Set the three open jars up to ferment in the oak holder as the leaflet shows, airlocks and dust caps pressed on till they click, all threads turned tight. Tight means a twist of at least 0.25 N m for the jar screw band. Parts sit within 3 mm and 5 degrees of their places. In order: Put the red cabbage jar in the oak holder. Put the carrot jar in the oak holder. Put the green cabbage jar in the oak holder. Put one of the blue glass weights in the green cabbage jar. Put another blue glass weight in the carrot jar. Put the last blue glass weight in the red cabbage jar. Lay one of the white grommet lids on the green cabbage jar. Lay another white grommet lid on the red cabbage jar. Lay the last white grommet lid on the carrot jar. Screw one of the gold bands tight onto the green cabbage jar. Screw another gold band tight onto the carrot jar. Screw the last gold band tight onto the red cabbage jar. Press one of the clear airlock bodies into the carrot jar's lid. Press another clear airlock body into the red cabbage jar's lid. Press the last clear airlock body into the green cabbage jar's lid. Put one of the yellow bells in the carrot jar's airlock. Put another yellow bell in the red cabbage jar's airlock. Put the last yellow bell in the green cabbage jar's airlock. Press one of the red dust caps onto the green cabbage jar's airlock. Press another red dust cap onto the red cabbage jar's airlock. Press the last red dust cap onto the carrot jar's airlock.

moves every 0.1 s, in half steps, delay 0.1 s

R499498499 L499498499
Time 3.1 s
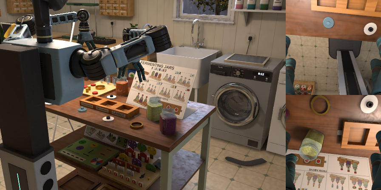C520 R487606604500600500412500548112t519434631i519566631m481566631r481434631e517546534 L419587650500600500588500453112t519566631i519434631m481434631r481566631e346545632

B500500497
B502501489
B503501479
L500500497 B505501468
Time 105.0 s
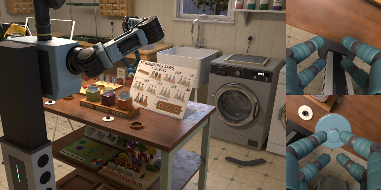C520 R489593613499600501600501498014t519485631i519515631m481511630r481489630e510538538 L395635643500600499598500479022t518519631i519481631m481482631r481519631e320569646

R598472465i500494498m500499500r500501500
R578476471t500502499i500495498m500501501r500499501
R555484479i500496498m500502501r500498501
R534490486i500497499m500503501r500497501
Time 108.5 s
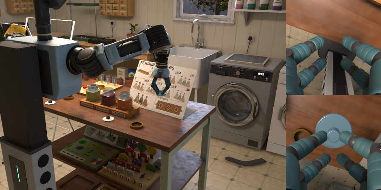C520 R525625602498600503598502481014t519485632i519515631m481512630r481488630e515545528 L396635643500600500598500479022t518519631i519481631m481482631r481519631e320569646

hold
Ri500498500m500501500r500499501
B500502500
Ri500496499m500499500r500501500 B501509500
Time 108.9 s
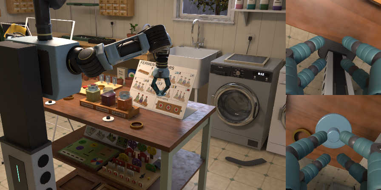C520 R525625602498600503598502481015t519485631i519516631m481513630r481488630e515545528 L396635643500600500598500479022t518519631i519481631m481482631r481519631e320569646

Ri500496499r500501500 B502520500
Rt500501500i500497499m500499500 B502532500
R489494506m500501500r500499500 B503543500
B504551500
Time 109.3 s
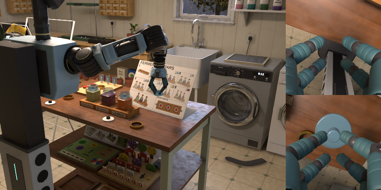C520 R520626606498600504598503481015t519485631i519516631m481512630r481488631e509545533 L390635647499600500598501479022t518519631i519481631m481482631r481519631e313569650

Ri500498499 B504557500
B504562500
B505564499
B505564499
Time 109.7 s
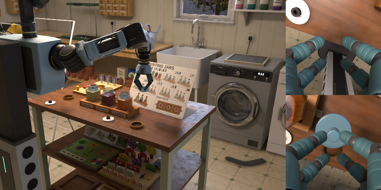C520 R500625621498600503598502481015t519485632i519516631m481513630r481487631e490545547 L370635662500600500598500479022t518519631i519481631m481482631r481519631e294569664

B505562500
B505558500
B504552500
B503544500
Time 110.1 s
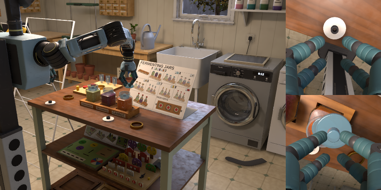C520 R478625637499600503598502481015t519485632i519516631m481513630r481487631e469545563 L349635678500600499598500479022t518519631i519481631m481482631r481519631e273569680

B502534500
B502523500
B501511500
R504500496501500501500
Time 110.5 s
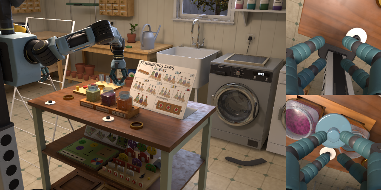C520 R466625646499600503598502481015t519485632i519516631m481513630r481487631e456545571 L336635687500600499598500479022t518519631i519481631m481482631r481519631e261569689

hold
hold
R496498499
hold
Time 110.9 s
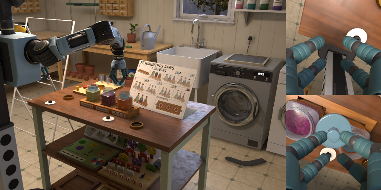C520 R466625646498600504598503481015t519485632i519516631m481513630r481487631e456545572 L337635687500600500598500479022t518519631i519481631m481482631r481519631e260569689

hold
hold
hold
R486500500
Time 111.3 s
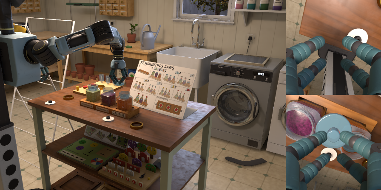C520 R466625646498600503598503481015t519485632i519516631m481513630r481487631e456546572 L336635687500600499598500479022t518519631i519481631m481482631r481519631e260569689

R467504504
R438510508501500499500
R418518511
R416524512501500499500
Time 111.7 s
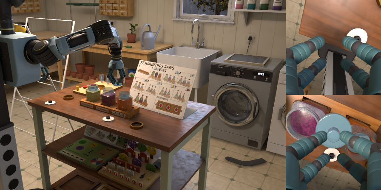C520 R461626647498600504598502481015t519485632i519516631m481513630r481487631e455545573 L336635687500600500598500479022t518519631i519481631m481482631r481519631e261569689

R431526509
R458526505503500500500
R480524500
R494522497
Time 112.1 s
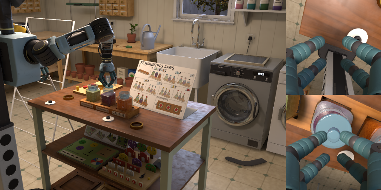C520 R449631649500600504598501481015t519485632i519516631m481513630r481487631e454543577 L336635687500600500598500479022t518519631i519481631m481482631r481519631e261569689

R500522497
R500526497
R499530499
R499530499
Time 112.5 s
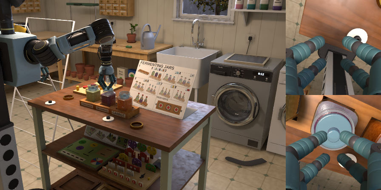C520 R448635649499600505598502481015t519485632i519516631m481513630r481487631e454545578 L336635687500600500598500479022t518519631i519481631m481482631r481519631e260569689

R499524499
R499516499
hold
hold
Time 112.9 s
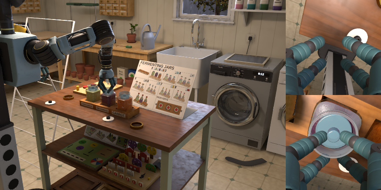C520 R448640649499600505598502481015t519485632i519515631m481513630r481487631e455546580 L336635687500600500598500479022t518519631i519481631m481482631r481519631e260569689

R500500497
hold
Ri500499500
Rt500501500i500499500
Rt500499500i500501500m500501500r500499500
Rt500497500i500504500m500504500r500496500
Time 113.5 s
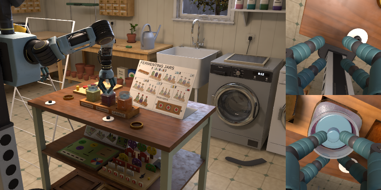C520 R448640649499600505598502481014t519485632i519515631m481513630r481487631e455546580 L336635687500600499598500479022t518519631i519481631m481482631r481519631e260569689

Rt500496500i500505500m500505500r500495500
Rt500496500
Rt500496500i500506501m500502500r500498500
Rt500495500i500507501
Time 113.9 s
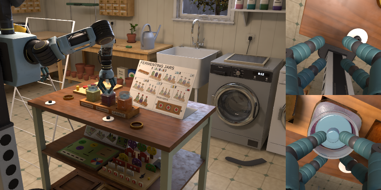C520 R448640649499600505598502481015t519484631i519515630m481517630r481483631e455546580 L336635687500600500598500479022t518519631i519481631m481482631r481519631e260569689

R497498497t500494501i500508501 L500500497t500506500i500494500m500493500r500506500
R497486497 L504506493t500508500i500492500m500491500r500508500
R499468499t500494502i500509502 L511516489
R500440497497498500500t500494501i500508502e499486484 L526532480
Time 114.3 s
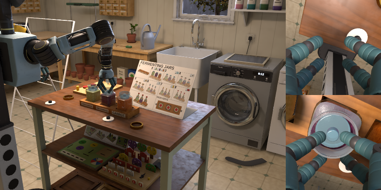C520 R448640649499600505598502481019t519482631i519517630m481518631r481482631e455546580 L336635687500600500598500479031t518524631i519477631m481477631r481523631e261569690

R500416497496496499500t500498500i500501501e496478482 L538548471
R499402499493496499500t500502499i500497500r500499500e492472483 L548562461
R499402499493494499500t500504499i500495499m500501500 L555568457501500499500
R499420499i500497500 L550564459
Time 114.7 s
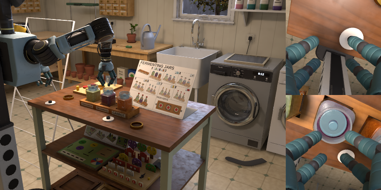C520 R448627649500600503598501482029t519477632i519522631m481518631r481482631e454542576 L342643682499600499598500479038t518527631i519473631m481473631r481527631e269572693

R499444499494498500500t500502500i500498500 L544552465
R499470499 L530538473
L520524483
L509512492
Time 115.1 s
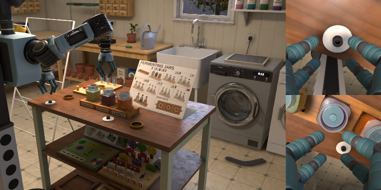C520 R448616649500600500599500484022t519481631i519519631m481519631r481481631e452538575 L351653676499600500598501479038t518527631i519473631m481473631r481527631e280577695

hold
R499498499
hold
hold
L497504491
